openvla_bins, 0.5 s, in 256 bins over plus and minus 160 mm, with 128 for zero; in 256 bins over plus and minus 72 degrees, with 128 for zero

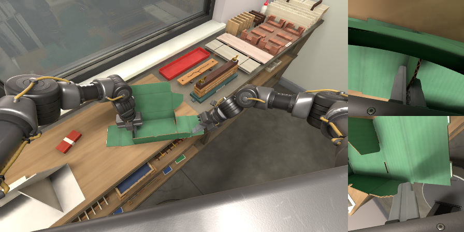R 101 69 774, -62 51 59, 77 25 59, 0. L -199 76 805, 1 61 79, 99 -13 9, 3. Base. Head -11 56. Camera 736, 0 -56 -83

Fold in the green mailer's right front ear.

100 128 131 125 129 128 0 128 128 128 128 128 128 0 128 128 128 128 128
